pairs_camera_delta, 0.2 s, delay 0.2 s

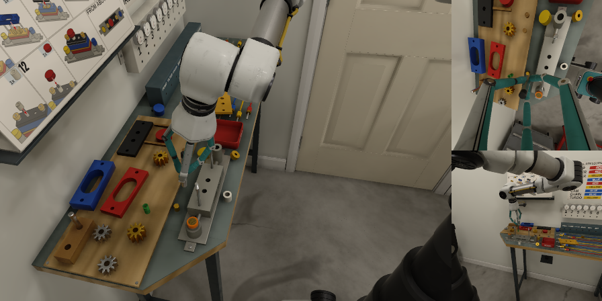R -96 46 705, -24 61 75, 82 54 -19, 6, tips 0 -6 198, 10 7 199, -8 5 199. Base. Camera 663, -3 -69 -72

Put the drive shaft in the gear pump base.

position x=+43 y=+10 z=+36 rotation rx=-0.7 ry=-5.7 rz=-7.6 grip=+6 thumb thumb_x=+0 thumb_y=+14 thumb_z=-5 index index_x=-23 index_y=-12 index_z=-10 middle middle_x=+22 middle_y=-10 middle_z=-11 | base forward=+0 left=+0 turn_left=+0.0
